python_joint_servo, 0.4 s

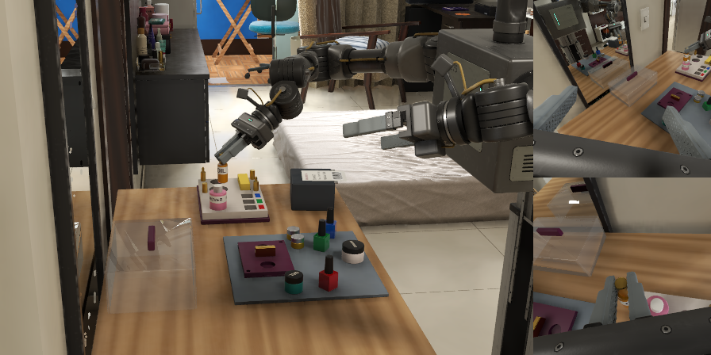R joints 76 50 -78 119 -48 -44 -62, 624 -218 1016, 78 26 -57, 31 -95 -1, 14. L joints 19 72 34 126 -70 17 -106, 460 395 1244, 71 -62 -32, -70 -61 -38, 110. Torso joints 744. Base. Camera 801 1455 1577, -16 -93 -34, -99 16 1
right.servo_j([1.327, 0.870, -1.367, 2.074, -0.834, -0.771, -1.089])
right.gripper.move(0.014)
left.servo_j([0.325, 1.259, 0.586, 2.200, -1.222, 0.300, -1.845])
left.gripper.move(0.110)
torso.move(0.744)
base.move(0.000, 0.000, 0.000)

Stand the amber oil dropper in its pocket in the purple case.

right.servo_j([1.200, 1.062, -1.336, 2.009, -0.610, -0.676, -1.321])
right.gripper.move(0.009)
left.servo_j([0.325, 1.260, 0.583, 2.199, -1.220, 0.299, -1.846])
